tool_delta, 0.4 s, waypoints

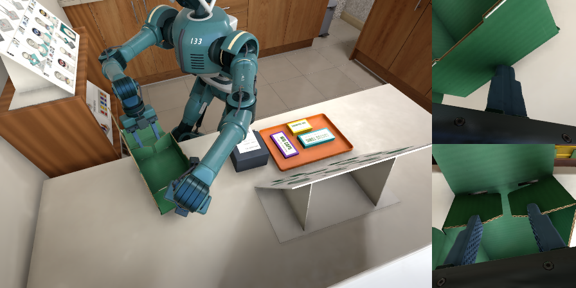R -272 635 539, 12 98 -18, 83 0 55, 55. L -118 623 294, -23 91 36, 90 34 -27, 0. Base. Camera 717, -3 78 63, 100 4 0

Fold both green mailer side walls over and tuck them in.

R503501510500502500501 L528464509489495529501 B500500500
